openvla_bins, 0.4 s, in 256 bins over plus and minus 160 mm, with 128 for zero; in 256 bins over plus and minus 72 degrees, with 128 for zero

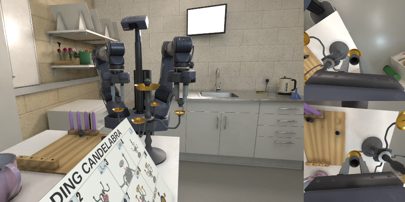R -158 -11 829, 1 98 20, 100 -1 -2, 28. L 125 -8 766, 1 98 20, 74 13 -66, 28. Base. Camera 1330, -1 -98 -20

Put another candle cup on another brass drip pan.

127 135 124 128 128 128 0 124 133 125 128 128 128 0 128 128 128
